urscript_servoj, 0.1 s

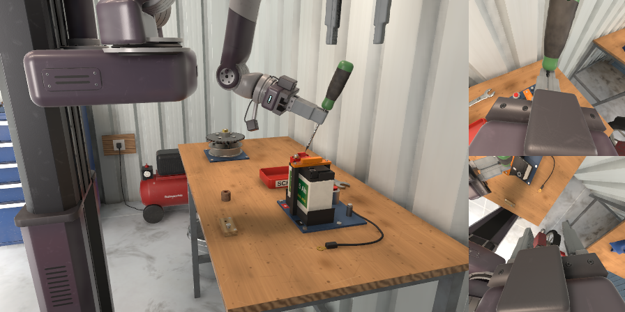R joints 11 1 23 109 0 48 -55, 376 -250 413, 0 0 -100, 69 -72 0, 60. L joints -39 38 46 107 1 -79 -2, 414 -91 256, 74 -57 -37, -62 -78 -4, 5. Torso joints 880. Base. Camera 63 -733 395, 23 92 -31, 97 -24 -1
servoj([0.1876, 0.0121, 0.3996, 1.8956, -0.0020, 0.8364, -0.9520]) # right
rq_move(92) # right
servoj([-0.6800, 0.6649, 0.7972, 1.8700, 0.0208, -1.3869, -0.0401]) # left
rq_move(241) # left
set_torso([0.880])
set_base([0.000, 0.000, 0.0000])

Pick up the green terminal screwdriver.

servoj([0.1885, 0.0111, 0.3998, 1.8968, -0.0002, 0.8360, -0.9542]) # right
servoj([-0.8134, 0.8094, 0.7965, 1.6616, -0.0008, -1.5130, -0.0178]) # left
rq_move(255) # left
